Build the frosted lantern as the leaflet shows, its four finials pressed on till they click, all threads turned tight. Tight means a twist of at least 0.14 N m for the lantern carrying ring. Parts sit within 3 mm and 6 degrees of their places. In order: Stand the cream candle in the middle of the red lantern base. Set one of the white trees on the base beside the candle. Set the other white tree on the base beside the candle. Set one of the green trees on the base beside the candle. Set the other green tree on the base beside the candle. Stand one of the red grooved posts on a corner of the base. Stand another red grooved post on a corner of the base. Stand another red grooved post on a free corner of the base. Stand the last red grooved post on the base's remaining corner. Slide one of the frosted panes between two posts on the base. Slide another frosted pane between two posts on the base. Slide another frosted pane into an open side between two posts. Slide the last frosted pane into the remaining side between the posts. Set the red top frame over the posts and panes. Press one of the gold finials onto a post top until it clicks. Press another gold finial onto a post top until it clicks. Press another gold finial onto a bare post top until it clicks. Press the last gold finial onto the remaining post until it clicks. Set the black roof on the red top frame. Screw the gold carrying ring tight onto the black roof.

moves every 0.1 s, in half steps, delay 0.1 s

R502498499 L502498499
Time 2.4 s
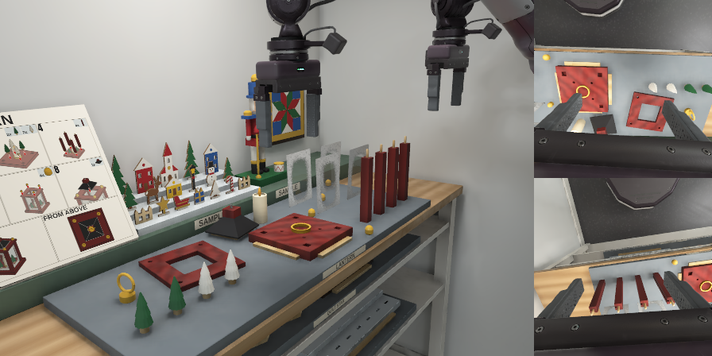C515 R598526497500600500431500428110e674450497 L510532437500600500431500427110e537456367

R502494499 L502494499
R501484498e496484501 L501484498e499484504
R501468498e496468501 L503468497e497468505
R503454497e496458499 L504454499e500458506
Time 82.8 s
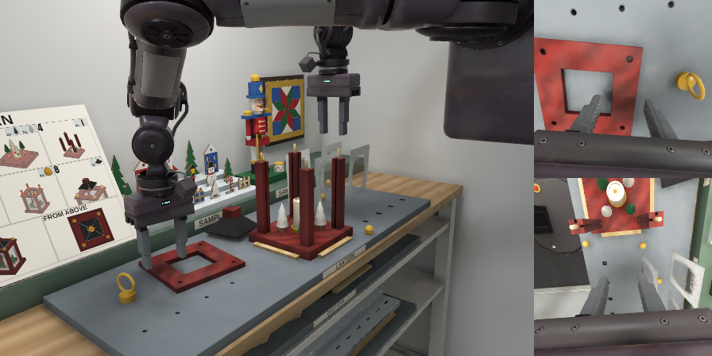C515 R537542506501600500424501565040e606445520 L452585435500600500425500434058e478480374

R507544596502498501500e507540523
R507554577e499550525
R505570544e491560524
R503578516e482558518
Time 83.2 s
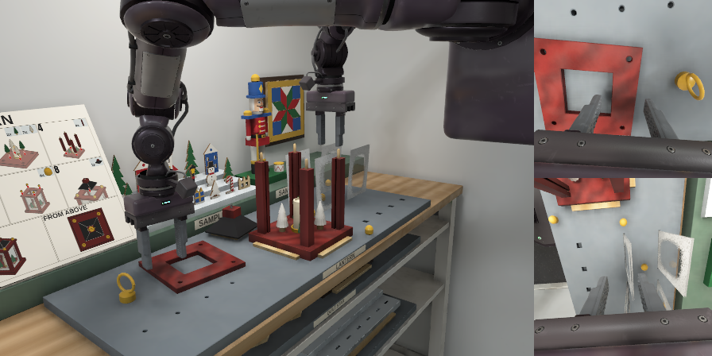C515 R538554523501600500423500564040e607455525 L452585435500600500425500434058e478480374

R502568501
R501548498
R501524496e493524504
R501506498
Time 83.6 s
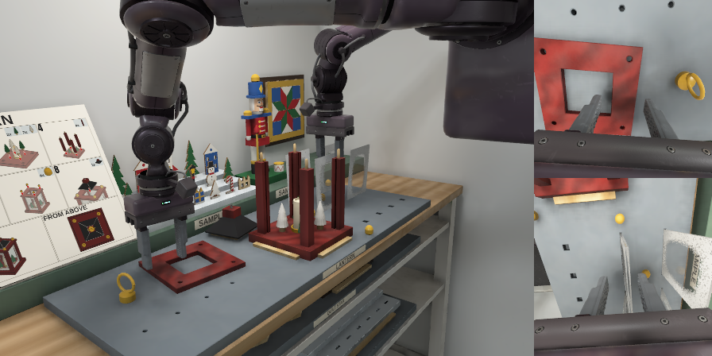C515 R538565523501600500423500564040e605462527 L452585435500600500425500434058e478480374

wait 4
R501498498
hold
hold
hold
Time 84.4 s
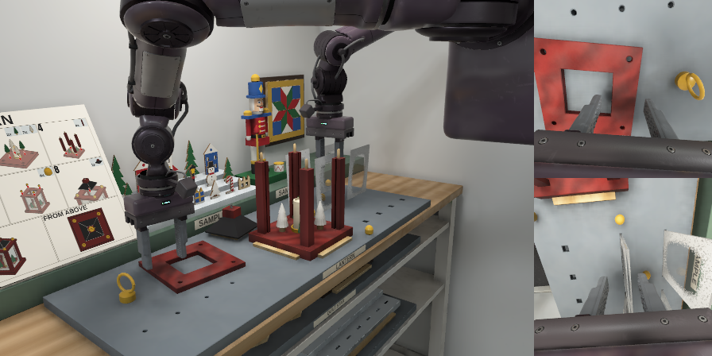C515 R538565523501600501423500564040e605463527 L452585435500600500425500434058e478480374

R502498499500500500460
hold
hold
hold
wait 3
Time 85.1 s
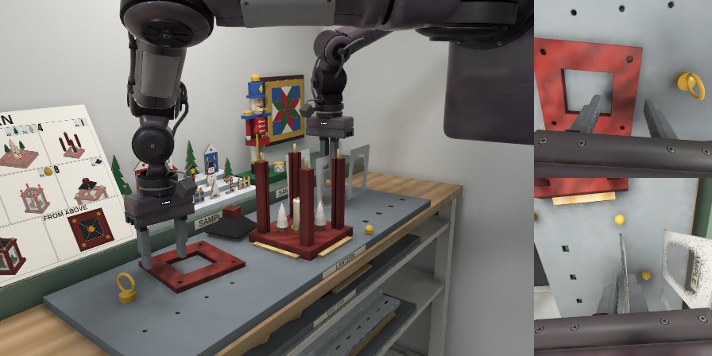C515 R538565523501600501423500564003e605463527 L452585435500600500425500434058e478480374

hold
R501486498
R501462498
R501432498
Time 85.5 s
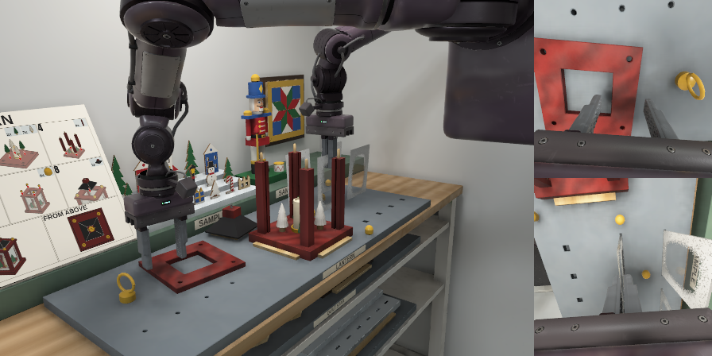C515 R538562523501600500423500564002e606461527 L452585435500600500425500434058e478480374

R501406498500502500500
R500390494500506500500
R496382487500510500500e505440475
R491382478499516498500e495426462
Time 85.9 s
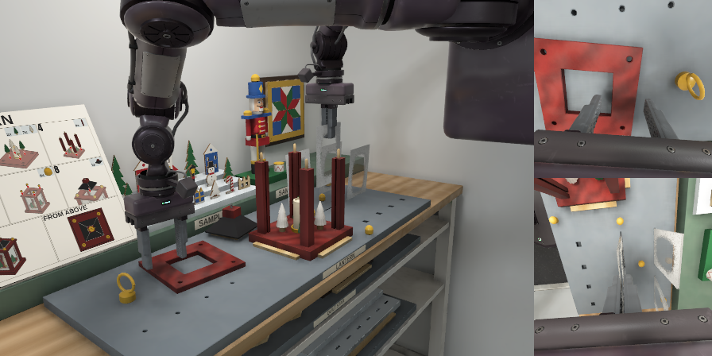C515 R537539522500600500426500567002e610450524 L452585435500600500425500434058e478480374

R484384467499522498500e485420452
R478390455499534498500e477420440
R469400440499546498500e469426432
R463416426499556496500e460440431
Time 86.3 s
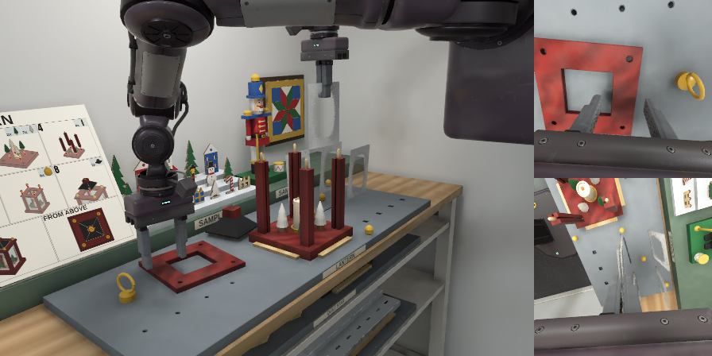C515 R532515512501600500446501584002e606433511 L452585435500600500425500434058e478480374

R457434415499564496500e452454433
R453454410499568496500e449470436
R453470408499572498500e445484444
R453480408499572498500e444492446
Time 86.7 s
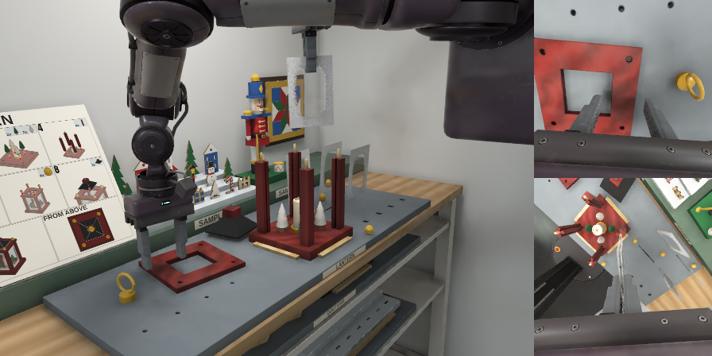C515 R522504493504600498494502600002e596425497 L452585435500600500425500434058e478480374

R453482408499572496500e443496442
R455484407501570496500e442502440
R456488411501570496500e444506440
R462506424501560496500e449516455
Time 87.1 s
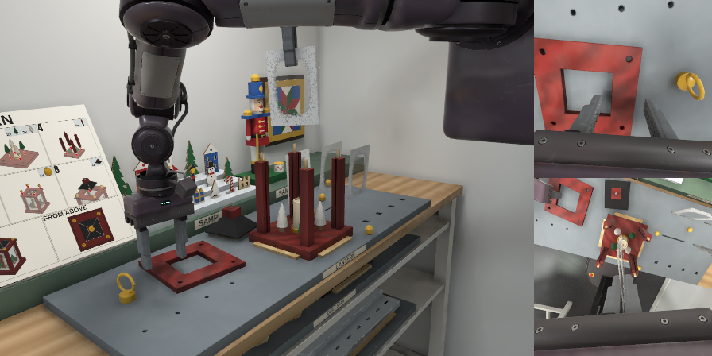C515 R511501472506600496546501589002e585424484 L452585435500600500425500434058e478480374

R473532446501544498500
R486550469500526500500
R497550490
R504536501500502500500
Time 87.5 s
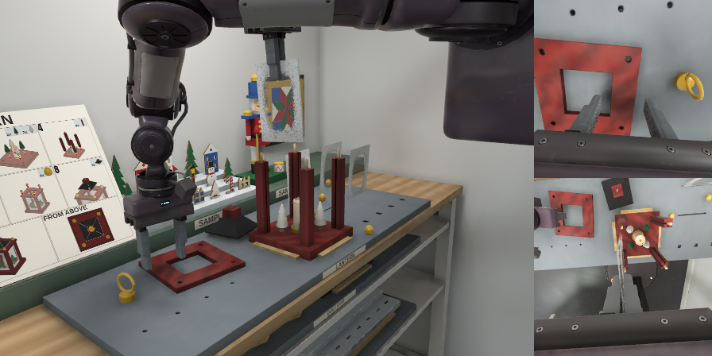C515 R506510464506600495564500577002e578430484 L452585435500600500425500434058e478480375

R506516500
hold
hold
hold
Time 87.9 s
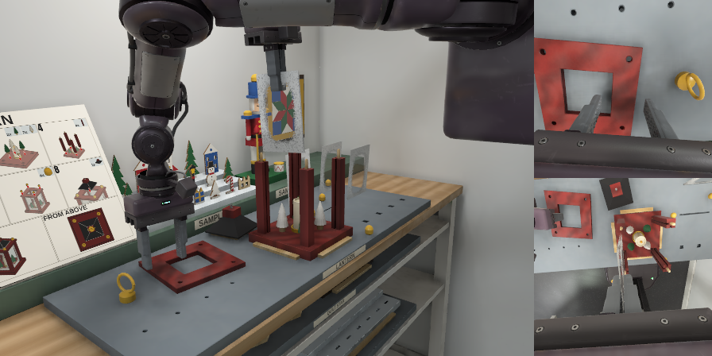C515 R506512464506600495564500577002e577431485 L452585435500600500425500434058e478480374

hold
hold
R505498503
R505498503
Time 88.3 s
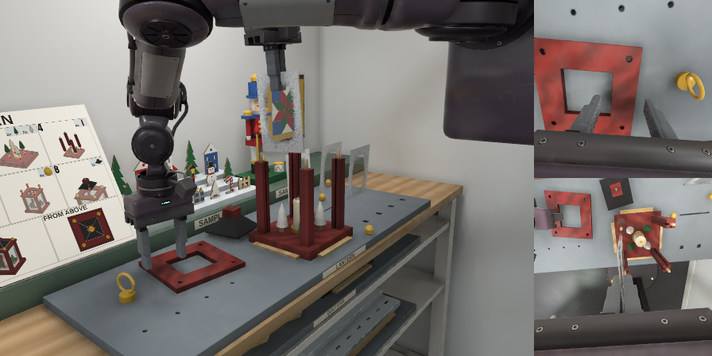C515 R506512464506600495564500577002e577431485 L452585435500600500425500434058e478480374

hold
hold
R504510501
R506522500499502502500
R506526500
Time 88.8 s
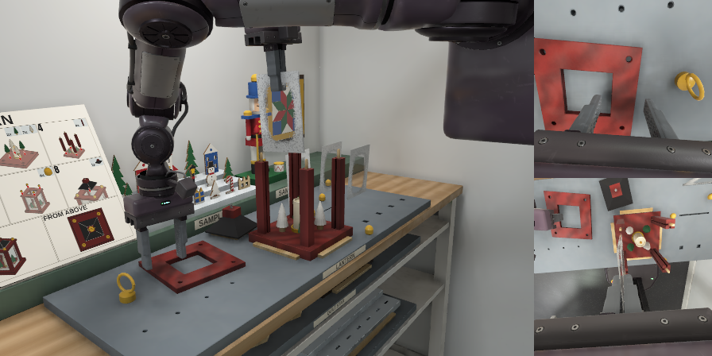C515 R506514464506600495565500576002e577432487 L452585435500600500425500434058e478480374

R505522503
R504514501
R504508499
R502504499
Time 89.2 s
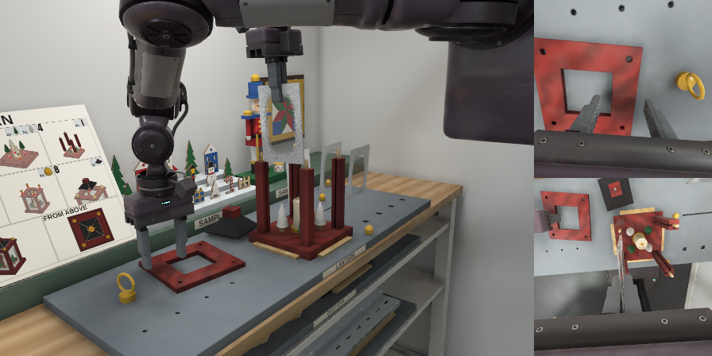C515 R507518465505600495565501576002e577434489 L452585435500600500425500434058e478480374

R499504504
R501506504
R502508501
R506508498502500501500
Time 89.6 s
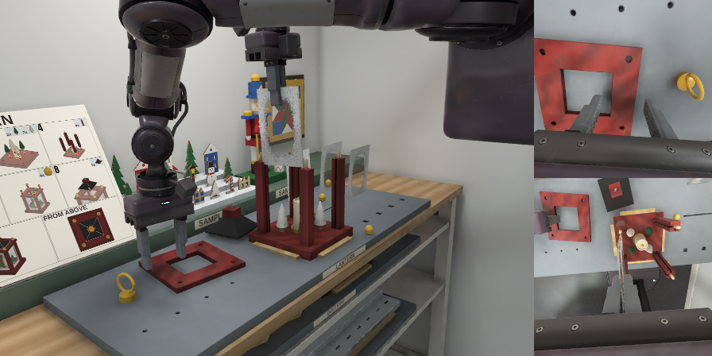C515 R506520465505600495565501576002e576435489 L452585435500600500425500434058e478480374

R507508496503500503500
R507506496
hold
hold
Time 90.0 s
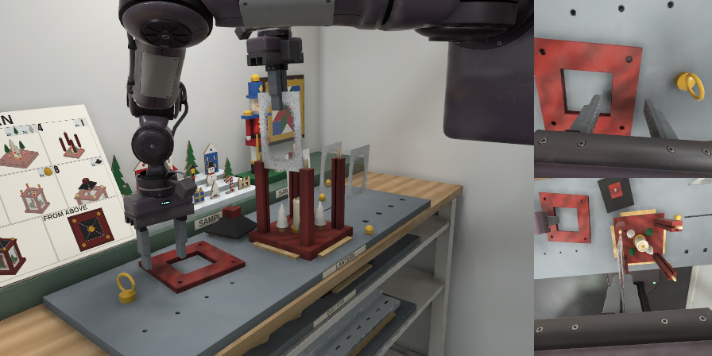C515 R507521465504600496565500576002e576435490 L452585435500600500425500434058e478480374

hold
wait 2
R506498498
hold
hold
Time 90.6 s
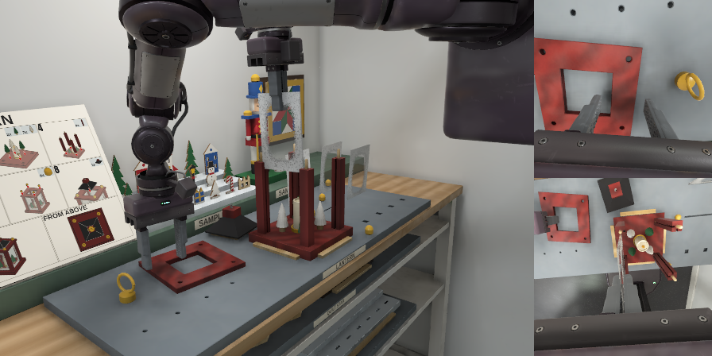C515 R507521464504600496565500576002e576435490 L452585435500600500425500434058e478480374

hold
R505508496503500503500
R509518495506500505500
R511530495504500505500
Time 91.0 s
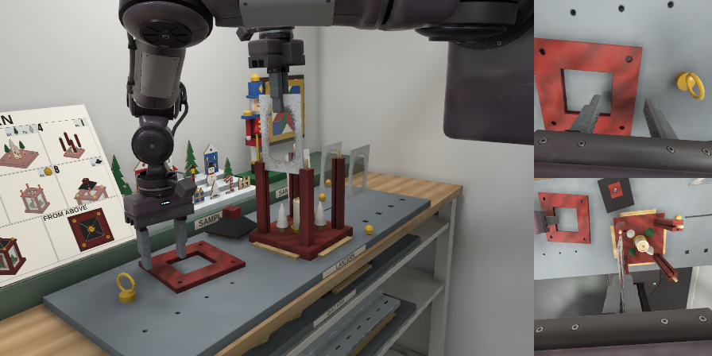C515 R507524464502600498565500576002e576436491 L452585435500600500425500434058e478480374

R509544495504500505500
R506562498
R502576501
R502584501
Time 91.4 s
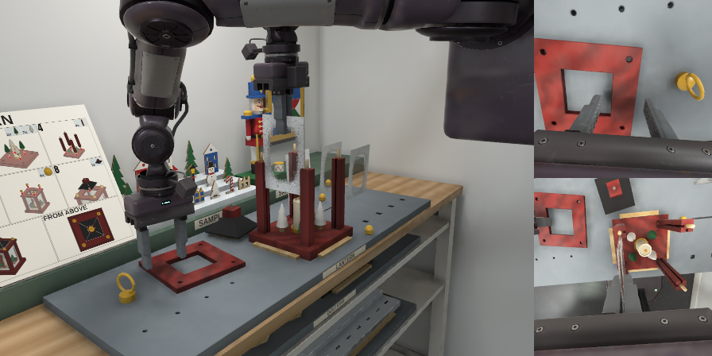C515 R508537463500600500565500576002e573442494 L452585435500600500425500434058e478480374

R504586501e475544506
R504574499e477538501
R504558499e481534500
R504542501e485526500
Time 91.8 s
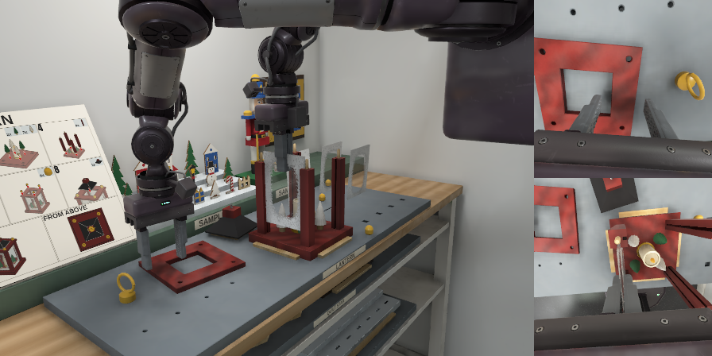C515 R508554463500600500565500576002e569450494 L452585435500600500425500434058e478480374

R504528501
R502512499
hold
hold
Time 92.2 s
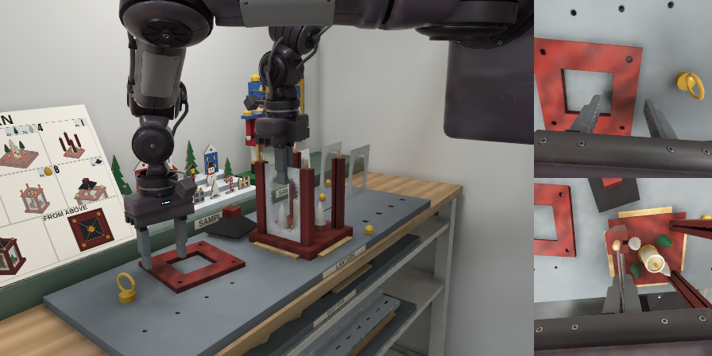C515 R508557463500600500565500576002e567452494 L452585435500600500425500434058e478480374

R504504501500500500520
hold
hold
hold
hold
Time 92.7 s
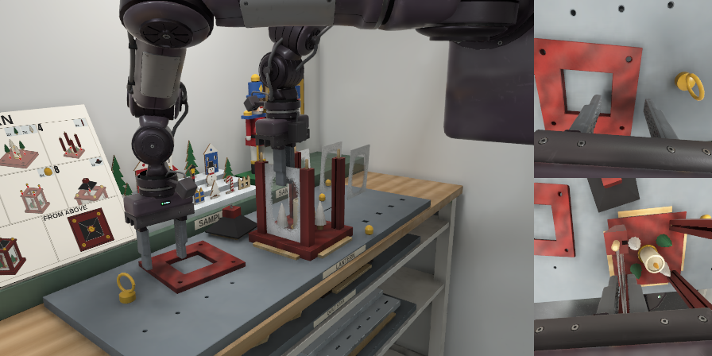C515 R508558463501600500565500576023e567453495 L452585435500600500425500434058e478480375

R504496499
R504492499
R502474499
R502452501498500501518
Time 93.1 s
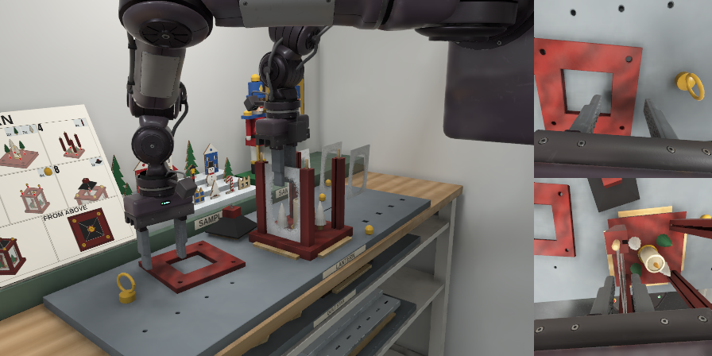C515 R508556463500600500565500576022e568451494 L452585435500600500425500434058e478480374

R502432501
R504420507500504500500
R509428529500518500500
R513448555500534500500
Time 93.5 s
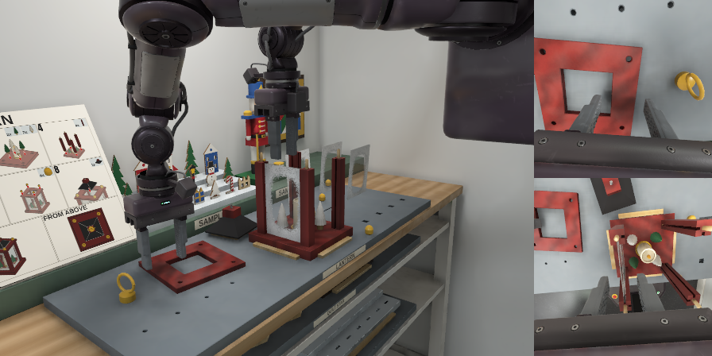C515 R508540466500600499569500572040e574444496 L452585435500600500425500434058e478480374

R517472583500548500500
R521494602500560500500e534506542
R523506610500566500500
R524510612502568499500
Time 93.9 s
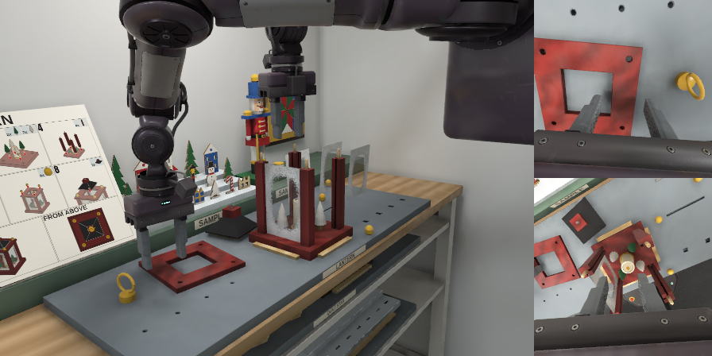C515 R512537487500600499593501536040e582444506 L452585435500600500425500434058e478480375

R523512610502566499500
R523512608500566500500
R523510610500566500500
R523512610500566500500
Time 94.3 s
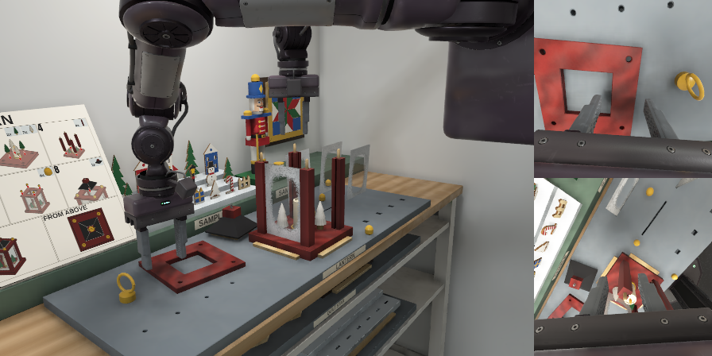C515 R516540511500600499599500486040e589450515 L452585435500600500425500434058e478480374

R523516608502566499500e510524518
R524524604502564499500e502528514
R518540585500550500500e493538512
R514560560500536500500
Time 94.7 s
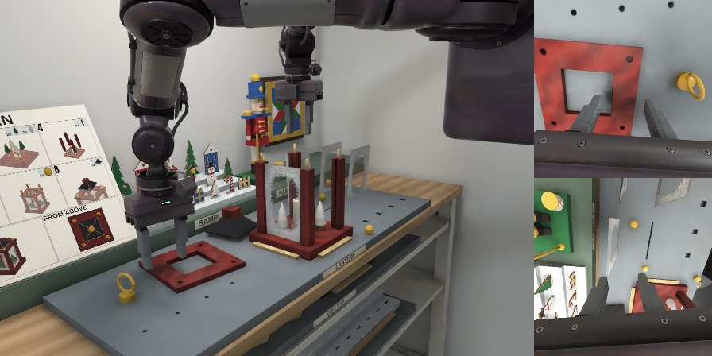C515 R520546534500600499582500443040e592456519 L452585435500600500425500434058e478480374

R507574531502520499500
R505578509
R501566498
R501546498501500502500
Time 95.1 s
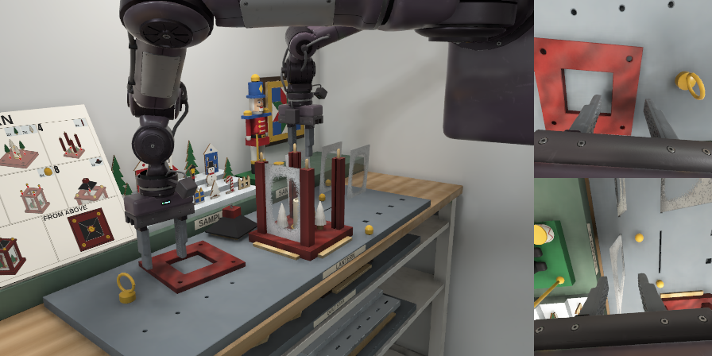C515 R521563538501600500577499436040e589465521 L452585435500600500425500434058e478480374

R503522497
R504506499
hold
hold
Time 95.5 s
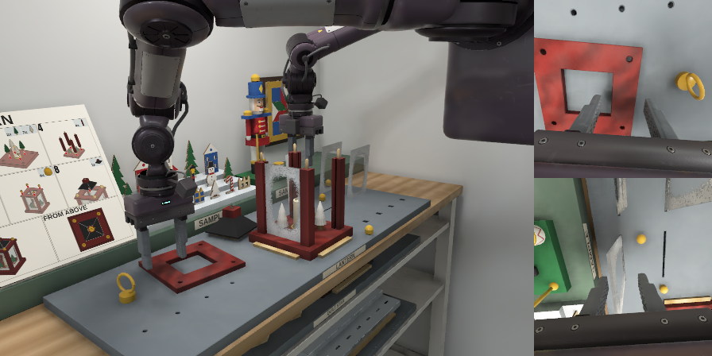C515 R521566538500600500577500436040e589467521 L452585435500600500425500434058e478480374

hold
hold
hold
R501498498
hold
hold
hold
R504498499500500500460
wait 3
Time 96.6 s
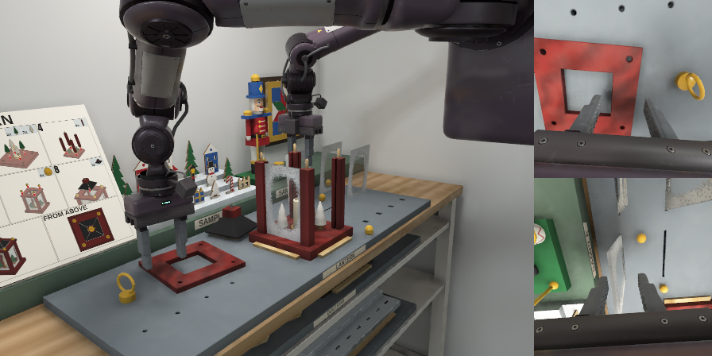C515 R521566538500600500577500436040e589467521 L452585435500600500425500434058e478480374

hold
hold
hold
hold
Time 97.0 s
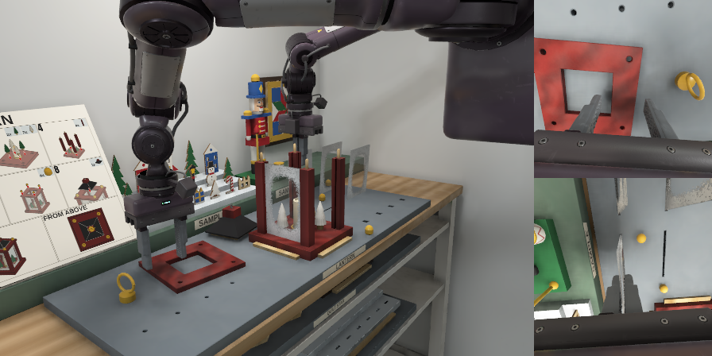C515 R521566538500600500577500436003e589467521 L452585435500600500425500434058e478480374

R502486499
R502462499
R502432493
R499408484e502452487
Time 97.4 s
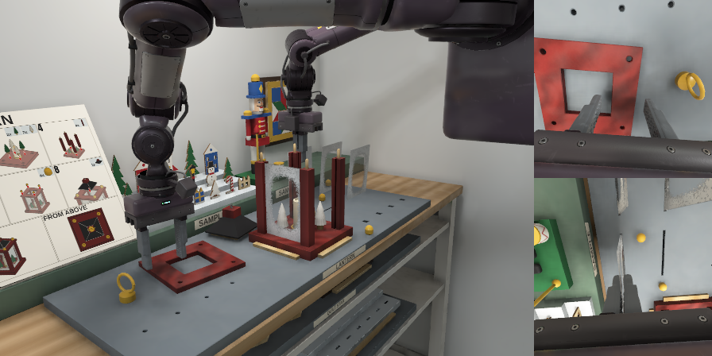C515 R521560538500600500577500436002e591463521 L452585435500600500425500434058e478480374

R493398464498500501500e500446481
R488402439498500501500
R482408420498500501500e491448471
R479414412496500501500e487444464
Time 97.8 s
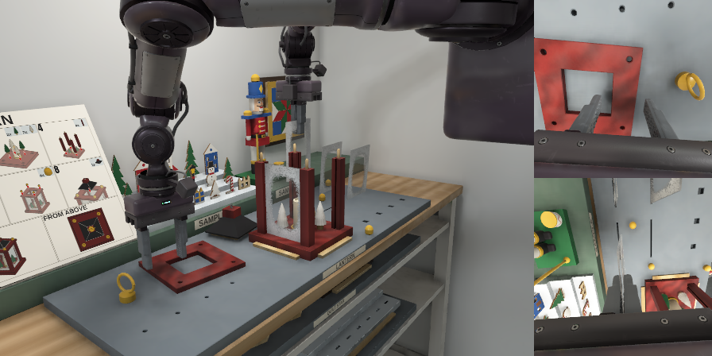C515 R518539528499600499577500436002e592451517 L452585435500600500425500434058e478480374

R479416410497500503500e486442456
R479416410497500503500e486448454
R481416410e484448448
R481418410496500501500e483450445
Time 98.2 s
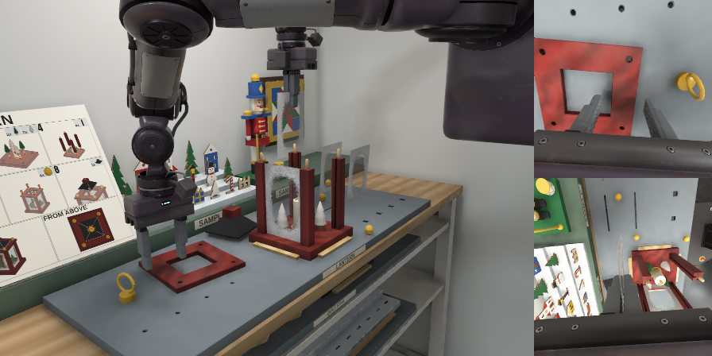C515 R513520508497600497576500435002e590438507 L452585435500600500425500434058e478480374

R480424414497500503500e484454442
R481432424497500503500e486464448
R487460437e483484465
R492498452e482504489
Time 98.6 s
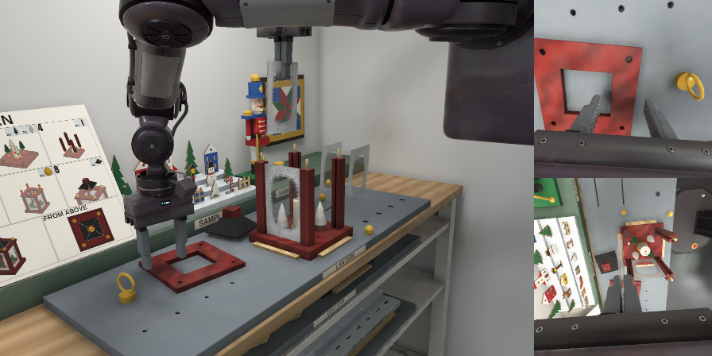C515 R508505490496600496576501436002e588430497 L452585435500600500425500434058e478480374

R496530472498500501500e483518505
R499544490e488522514
R504536499e491518513
hold
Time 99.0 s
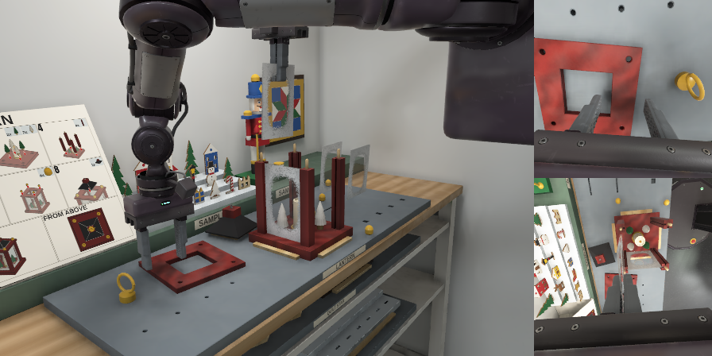C515 R507511485496600495576500435002e586433499 L452585435500600500425500434058e478480375

hold
R504498499
hold
hold
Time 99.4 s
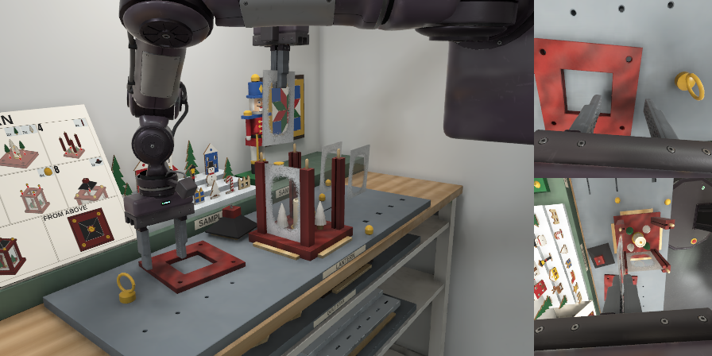C515 R507512484495600495576500436002e586433499 L452585435500600500425500434058e478480374

hold
R506500505
hold
hold
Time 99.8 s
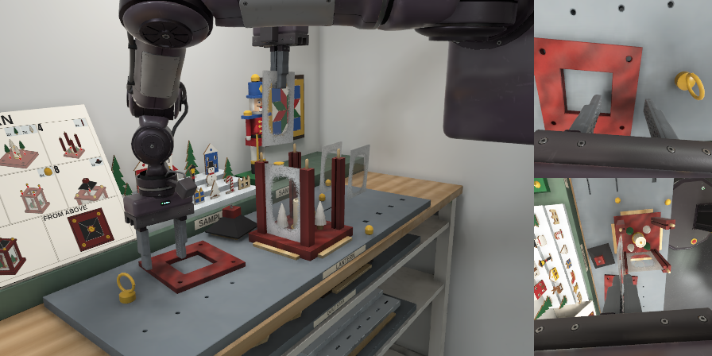C515 R507512485496600495576500435002e586433499 L452585435500600500425500434058e478480374

hold
R502510499
R503520497
R504524499
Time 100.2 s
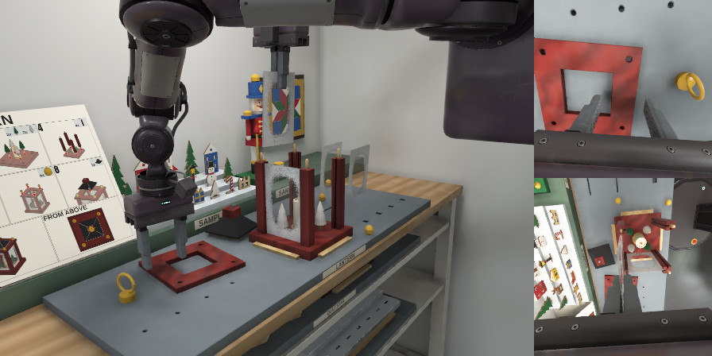C515 R507514485496600495576500435002e586434500 L452585435500600500425500434058e478480374

R504520499
R504514499
R504508499
R505504503
